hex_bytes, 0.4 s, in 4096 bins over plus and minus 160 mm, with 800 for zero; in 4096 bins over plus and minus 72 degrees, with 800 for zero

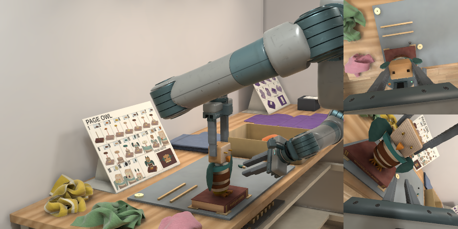R 245 569 1784, -62 48 63, 18 -69 70, 27. L 144 485 1738, 1 100 0, 52 0 85, 72. Base. Camera 680, -1 20 98, 100 3 0

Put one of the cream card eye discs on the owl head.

6B4955A768F15CCB2AA067FF804800800800800851800800800
